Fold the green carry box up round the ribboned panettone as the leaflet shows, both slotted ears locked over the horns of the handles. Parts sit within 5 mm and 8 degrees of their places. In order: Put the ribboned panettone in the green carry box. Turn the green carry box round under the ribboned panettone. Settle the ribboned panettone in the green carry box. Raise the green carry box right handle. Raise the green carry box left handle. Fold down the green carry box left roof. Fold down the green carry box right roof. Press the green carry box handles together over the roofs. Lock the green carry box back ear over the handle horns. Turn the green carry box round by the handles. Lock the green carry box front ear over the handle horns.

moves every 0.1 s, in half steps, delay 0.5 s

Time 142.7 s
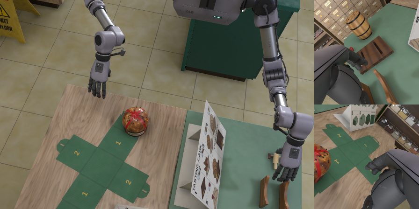C561 R453817446500600500479500402096t515488623i526605624m505606625r484606622l460602603e432763549 L638816355500600500521500598096t515512623i526395624m505394625r484394622l460398603e646799453

hold
R499496492498502498500t500503501i500497501m500496500r500496500l501497501 L488494500500500502500t500497501i500503501m500504500r500504500l501503501
R507492479497504494500t500505501i500495501m500495500r500495500l501497502 L471486496503502504500t500496501i500505501m500505500r500505500l501503502
R518490467497502492500m500495500r500495500 L459478494503504506500t500495501m500505500r500505500
R525490462497500492500t500504500i500495500m500495500r500495500 L460474491501504506500t500495501i500505500m500505500r500505500
R520486457497504490500t500502500i500499500m500499500r500496500l500498501 L446472491503504508500t500496501i500501500m500501500r500504500l500502501
R524482444496506486500t500511502i500495501m500497500l501496502 L428464492504506512500t500484502i499508501m500504500r500503500l501504502
R533476431496506484500t500502500i500499500m500499500l500501500 L415454488504506514500t500499500i500502500m500502500l500501500
R536476426494506483500t500505501i500498500l500499500 L411452486506506513500t500493501i500505501m500503500l500502501
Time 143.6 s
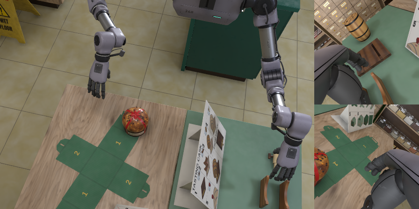C561 R454816444503600499477499403095t515492624i525601626m505602625r484602622l461599605e437774549 L634814355498600501522499598095t515509624i525399626m505398625r484398622l461401604e643799452

R532476429494506483500t500514501i500494501m500496500l500499501 L407454487506508513500t500507498i500498499m500501500
R532476429494508483500t500498500i500501500m500499500 L408454489504508514500t500498500i500501500m500502500
R536474426494508483500i500502499 L409452486504506514500t500487500i500507500m500505500
R536476428494506483500t500490498m500501500 L411454486506506513500t500503499i500498500m500499500
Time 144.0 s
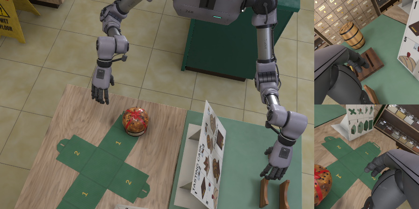C561 R460813433512599496475499403083t515499625i525597626m505599625r485597622l461597606e455799535 L621807353491600503525499597079t515498626i525405626m505402625r485403622l461403606e635798447

R534476429494506483500t500496499 L406462489506508515500
R534476425494508483500 L403474487504508516500
R536476424492508483500 L405486487504508514500
R538476422491508481500 L401494488506508515500
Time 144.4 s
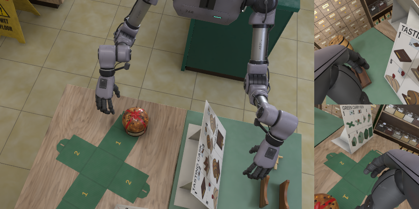C561 R468808417524597490470498405077t515503626i525595626m505596625r485597622l462595607e473810512 L601797351482598507530499595079t515499625i525406626m505404625r485403622l462405607e620793439

R538474422491508481500 L399500486506506515500
R539474420493508481500 L397502486504506516500
R539474420493508481500 L399502486504508516500
R539476420491508481500 L401502486504508516500
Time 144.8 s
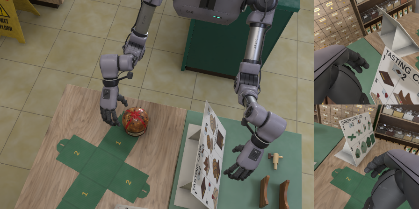C561 R476802401536592485465498406085t515497624i525597625m505597625r485597622l462596606e485810493 L581790348472595512536498593084t515502624i525404626m505403625r485403622l462405607e607786434

R539476420491508481500 L399502486504508516500
R539476420491508481500 L397502486504506516500
R530480437494508485500 L418502489502504512500
R515488466 L457502494501502508500
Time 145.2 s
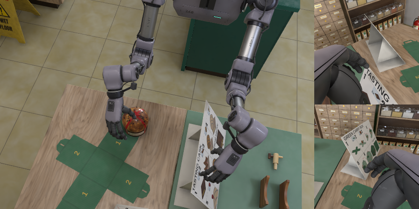C561 R484797383548585478459499409085t515497624i525597625m505597625r485597622l462596606e495805479 L558790346463591519541498591084t515503624i525404626m505403625r485403622l462405607e595780432

R505498491497502496500 L490502499
hold
hold
hold
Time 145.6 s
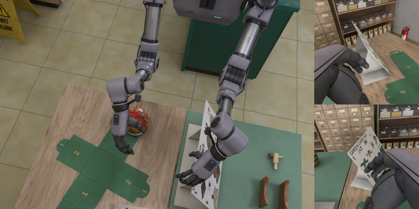C561 R493791366558576470455500411085t515497625i525597625m505597625r485597622l462596606e502798468 L537790343455586525546499589085t515503624i525404626m505403625r485403622l462405607e587770429

hold
L502500498
hold
hold
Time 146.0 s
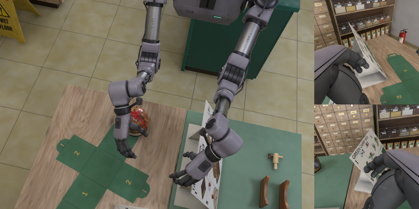C561 R494790363559574469453500412085t515497625i525597625m505597625r485597622l462596606e503796466 L533790343453585525547500588085t515503624i525404626m505403625r485403622l462405607e585768429

hold
hold
B495497500
B486492499
B475486498
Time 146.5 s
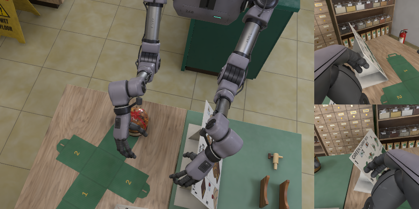C561 R494790363559574468453500412085t515497625i525597625m505597625r485597622l462596606e503796466 L534790342453585525547500588085t515503624i525404626m505403625r485403622l462405607e585768429

B464480498
B456474498
B449470497
B445468497
B443467497
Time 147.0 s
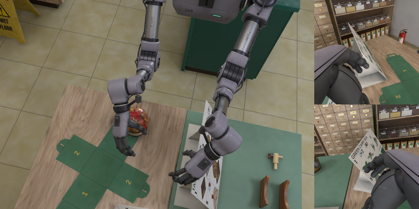C561 R493790367559574468453500412085t515497625i525597625m505597625r485597622l462596606e502796469 L532789346453585525547500588085t515503624i525404626m505403625r485403622l462405607e584767431

B445468497
B446469497
B450471497
B456475497
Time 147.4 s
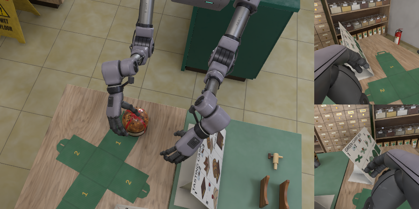C561 R484790389559574468452500412085t515497625i525597625m505597625r485597622l462596606e496796488 L524790368453585525548500588085t515503624i525404626m505403625r485403622l462405607e577767450

B465480498
B475486499
B486492499
hold
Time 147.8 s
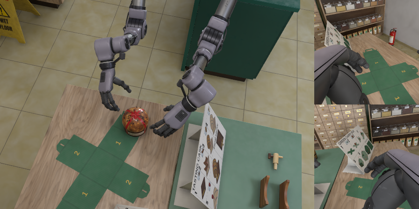C561 R475790416559574468452500412085t515497625i525597625m505597625r485597622l462596606e487796515 L514790395453585526548500588085t515503624i525404626m505403625r485403622l462405607e568768477

hold
hold
hold
hold
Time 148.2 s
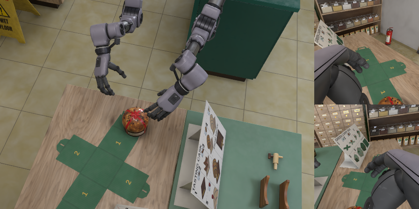C561 R469790432558574467451500413085t515497625i525597625m505597625r485597622l462596606e481797533 L508790411454585526549500587085t515503624i525404626m505403625r485403622l462405607e562768494

hold
hold
R500502500 L500502500
R500510500e500510500 L500510500e500510500
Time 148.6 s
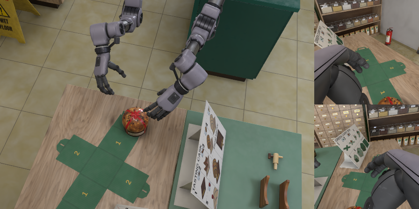C561 R469790432558574467451500413085t515497625i525597625m505597625r485597622l462596606e481796535 L508790410454585526549500587085t515503624i525404626m505403625r485403622l462405607e562768495

R500522500e500522500 L500522500e500522500
R500534500e500536500 L500534500e500536500
R500544500e500544500 L500544500e500542500
R500554500e501548504 L500554500e500548502
R500552500e501546504 L500552500e500546502
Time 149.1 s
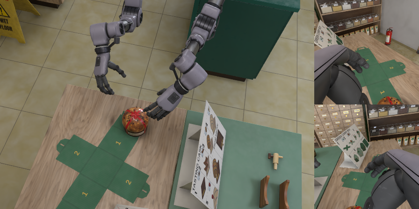C561 R469790432558574467451500413085t515497625i525597625m505597625r485597622l462596606e481796535 L508790410454585526549500587085t515503624i525404626m505403625r485403622l462405607e562768495

R500546500e500544502 L500546500e500544500
R500544500e500544500 L500542500e500544500
R500542500e500542500 L500542500e500544500
R500544500e500544500 L500544500e500544500
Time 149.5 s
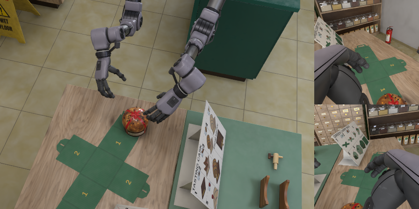C561 R469799432558574467451500413085t515497625i525597625m505597625r485597622l462596606e481803535 L508798410454585526549500587085t515503624i525404626m505403625r485403622l462405607e562774495

R500544500e500544500 L500546500e500544500
R500542500e500542500 L500542500e500544500
R500544500e500544500 L500542500e500544500
R500542500e500542500 L500542500e500544500
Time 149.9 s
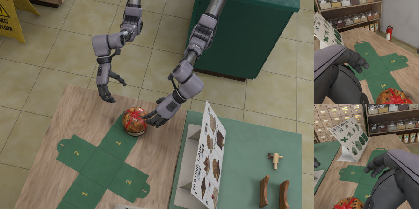C561 R469809432558574467451500413085t515497625i525597625m505597625r485597622l462596606e481813535 L508808410454585526549500587085t515503624i525404626m505403625r485403622l462405607e562784496

R500542500e500542500 L500542500e500544500
R500540500e500542500 L500542500e500542500
R500538500e500542498 L500538500e500542500
R500528500e499538496 L500528500e500538498
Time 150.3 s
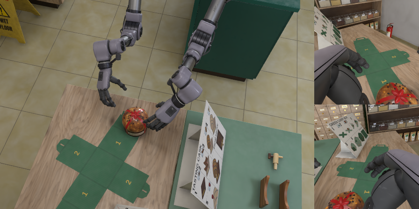C561 R469818432558574467451500413085t515497625i525597625m505597625r485597622l462596606e481822535 L508818410454585526549500587085t515503624i525404626m505403625r485403622l462405607e562793496

R500514500 L500512500
hold
hold
R500502500
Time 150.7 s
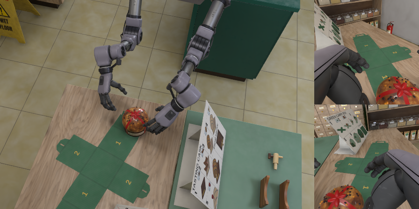C561 R469828432558574467451500413085t515497625i525597625m505597625r485597622l462596606e481832535 L508827410454585526549500587085t515503624i525404626m505403625r485403622l462405607e562803496

hold
L500502500
R500524498 L498526498
R499562494 L495564495
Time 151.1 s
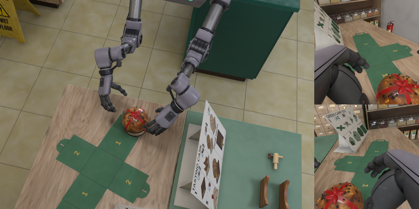C561 R469830432558574467451500413085t515497625i525597625m505597625r485597622l462596606e481836535 L508829410454585526549500587085t515503624i525404626m505403625r485403622l462405607e562807495

R501590492 L492592499
R507598491 L486598504
R515588490 L483588506
R521572489 L479572509
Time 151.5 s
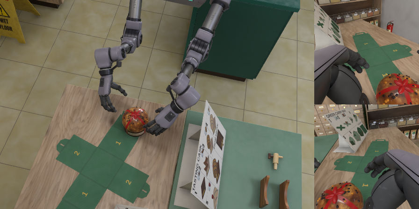C561 R469830432558574467451500413085t515497625i525597625m505597625r485597622l462596606e481836535 L508830410454585526549500587085t515503624i525404626m505403625r485403622l462405607e562807495

R522558487 L477556511
R524544486 L476542514
R519526489 L481528511
R509510495 L491512505
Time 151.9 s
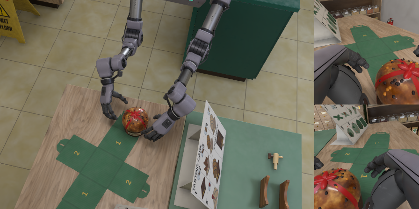C561 R470849431559574467451500413085t515497625i525597625m505597625r485597622l462596606e482840539 L506849411454585526549500587085t515503624i525404626m505403625r485403622l462405607e562809496

hold
R500500500
hold
R502500500 L498500502
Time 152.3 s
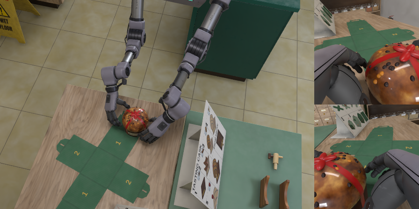C561 R475860428559574467451500413085t515497625i525597625m505597625r485597622l462596606e486841540 L501860413454585526549500587085t515503624i525404626m505403625r485403622l462405607e560810498

R506500497 L495500505
R509500495 L491500505
R509500495 L490500503
R509500495 L490500503
R509500495t502502500 L491500505
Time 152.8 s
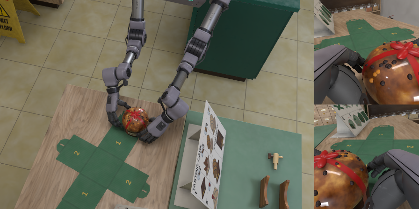C561 R475861427558574467451500413085t515497624i525597625m505597625r485597622l462596606e486841540 L500860413454585526549500587085t515503624i525404626m505403625r485403622l462405607e559810498

Lt502498501
Rt504504501i500498501 L493500505t503498501i500501500
R508498497 L493498505t504497501i500502500
R508494497t505505501i500497501 L491494505
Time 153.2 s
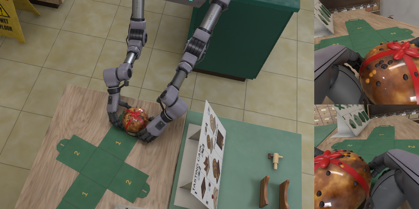C561 R477861427558574467451500413087t514495624i525597625m505597625r485597622l462596606e487841540 L499861414454585526549500587086t514504624i525403626m505403625r485403622l462405607e559811499

R508486497t506506502 L490486503t505496501i500503500
R507476495i500496501 L490478503i500504500
R507468493t507507502 L488470504t506495501
R507466495 L488466504t507495502
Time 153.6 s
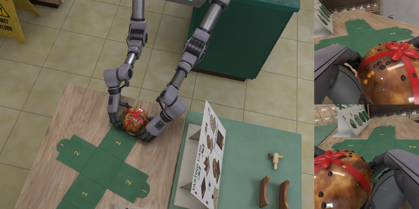C561 R477861426558574467451500413088t512494623i525598625m505597625r485597622l462596606e488841539 L499861414454585526549500587088t513505624i525402625m505403625r485403622l462405607e558811499

R508468497t504508502m500499500r500497500 L488468504t508494502i500505501
R509472495t503513502i500494501m500497500r501494500l500498501 L491472505t509493502
R509482495t504519502i499491501m500495500l501496502 L491482505
Rt506518502i499490501 Lt509492501i499506501
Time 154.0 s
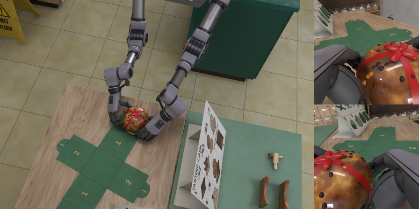C561 R478858426558575467451500413088t512494624i525598625m505597625r485597622l462596606e488840539 L499858415454585526549500587088t512505624i525402625m505403625r485403622l462405607e558812500

Rt508515502i499491501 Lt509492501i499506502
Rt509509502i499492502m500501500 Li499507502
Rt509505501i499494501m500503500 L490498503t510492502
Rt509503501i499495501 Li499508502 B504499500
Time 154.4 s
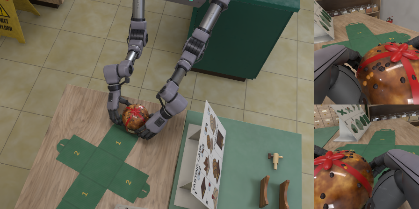C561 R478853426558575468451500413087t510495624i525599625m505596625r485594622l462595607e488839537 L498852415454585526549500587088t512506624i525402625m505403625r485403622l462405607e557812500

Rt508503501i499496501m500502500 Lt510491502i499508502 B512496500
Rt507503501i499497501 Li499508501 B524491500
Rt506503501i499497501m500501500 Lt504492502i500504501m500501500r500503500l501502501 B536486500
Lt502486502i500506501m500503500r500505500l501504502 B546482500
